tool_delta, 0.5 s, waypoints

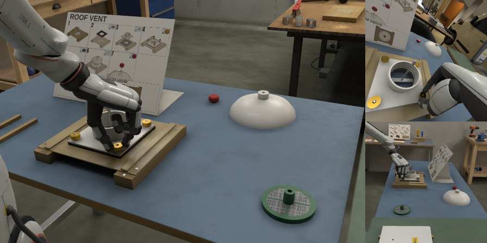R -173 457 764, -2 100 -2, 88 3 47, 8, tips 22 45 177, 22 85 178, 10 63 99, -14 59 88, -31 57 79. Base. Camera 526, -2 47 88, 100 4 0

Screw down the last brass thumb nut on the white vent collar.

R502500501500500500499t482503500i517498500m500500500r500500500l500500500 B500500500
